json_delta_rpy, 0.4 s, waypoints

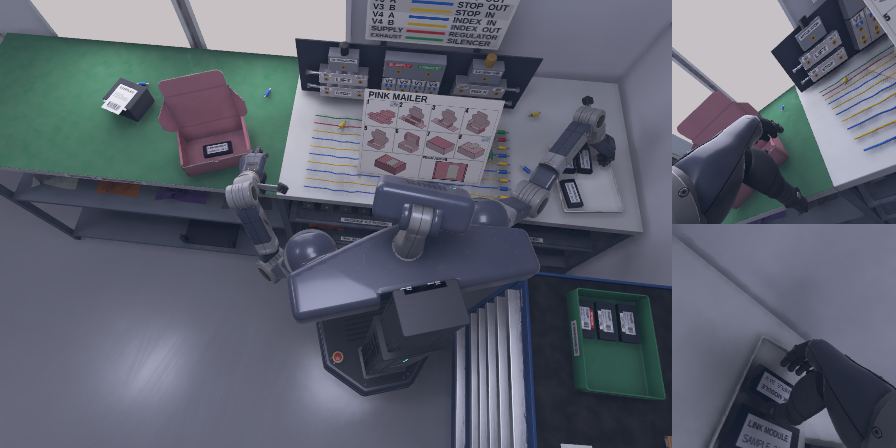R 356 -790 886, 0 0 -100, -30 -95 0, 59, tips 15 10 124, 21 84 126, 4 84 126, -13 84 122, -27 86 110. L 448 309 990, 26 -6 -96, -94 20 -26, 96, tips 14 12 123, 21 -106 124, 4 -106 125, -12 -107 122, -28 -103 103. Base. Camera -237 201 2140, 38 -6 -92, -19 -98 -1

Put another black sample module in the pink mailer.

{"right": {"position": {"x": 0.5, "y": -0.4, "z": -16.2}, "rotation": {"roll": 0.1, "pitch": 0.1, "yaw": 0.6}, "thumb": {"thumb_x": 0.1, "thumb_y": 0.1, "thumb_z": 0.0}, "index": {"index_x": 0.0, "index_y": -0.1, "index_z": 0.0}, "middle": {"middle_x": 0.0, "middle_y": -0.1, "middle_z": 0.0}, "ring": {"ring_x": 0.0, "ring_y": 0.1, "ring_z": 0.0}, "little": {"little_x": 0.0, "little_y": -0.3, "little_z": 0.0}}, "left": {"position": {"x": 0.0, "y": 0.1, "z": 0.0}, "rotation": {"roll": -0.1, "pitch": 0.0, "yaw": 0.0}, "thumb": {"thumb_x": 0.2, "thumb_y": -0.4, "thumb_z": 0.0}, "index": {"index_x": -0.2, "index_y": 0.1, "index_z": 0.3}, "middle": {"middle_x": 0.1, "middle_y": 0.5, "middle_z": 0.4}, "ring": {"ring_x": -0.2, "ring_y": -0.1, "ring_z": 0.0}, "little": {"little_x": -0.3, "little_y": -1.2, "little_z": -1.1}}, "base": {"forward": 0.0, "left": 0.2, "turn_left": 0.0}}
